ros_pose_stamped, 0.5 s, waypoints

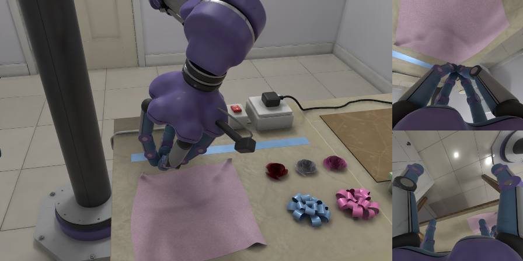R 709 -203 930, 0 0 -100, -21 98 0, 195, tips 0 -110 179, 109 0 179, 0 109 179, -109 0 179. L 666 148 824, -24 -27 -93, 94 -31 -15, 0, tips 0 8 180, 13 -1 181, -1 -10 181, -13 0 182. Camera 1118 30 1217, -76 30 -58, 36 93 0
right_pose: {position: {x: 0.7085, y: -0.2034, z: 0.9300}, orientation: {x: 0.105, y: -0.994, z: 0.000, w: 0.000}}
right_gripper: {position: 0.1954}
right_thumb: {thumb_x: 0.0000, thumb_y: -0.1096, thumb_z: 0.1789}
right_index: {index_x: 0.1094, index_y: 0.0000, index_z: 0.1790}
right_middle: {middle_x: 0.0000, middle_y: 0.1094, middle_z: 0.1790}
right_ring: {ring_x: -0.1094, ring_y: 0.0000, ring_z: 0.1790}
left_pose: {position: {x: 0.6659, y: 0.1483, z: 0.8237}, orientation: {x: 0.789, y: 0.585, z: -0.181, w: 0.037}}
left_gripper: {position: 0.0000}
left_thumb: {thumb_x: 0.0000, thumb_y: 0.0081, thumb_z: 0.1795}
left_index: {index_x: 0.0125, index_y: -0.0009, index_z: 0.1810}
left_middle: {middle_x: -0.0007, middle_y: -0.0096, middle_z: 0.1807}
left_ring: {ring_x: -0.0132, ring_y: 0.0000, ring_z: 0.1821}

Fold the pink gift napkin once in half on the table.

right_pose: {position: {x: 0.7084, y: -0.2036, z: 0.9300}, orientation: {x: 0.105, y: -0.994, z: 0.000, w: 0.000}}
left_pose: {position: {x: 0.6569, y: 0.1414, z: 0.8201}, orientation: {x: 0.791, y: 0.588, z: -0.169, w: 0.030}}
left_gripper: {position: 0.0324}
left_thumb: {thumb_x: 0.0000, thumb_y: 0.0287, thumb_z: 0.1791}
left_index: {index_x: 0.0308, index_y: -0.0016, index_z: 0.1786}
left_middle: {middle_x: -0.0007, middle_y: -0.0306, middle_z: 0.1793}
left_ring: {ring_x: -0.0313, ring_y: -0.0008, ring_z: 0.1799}
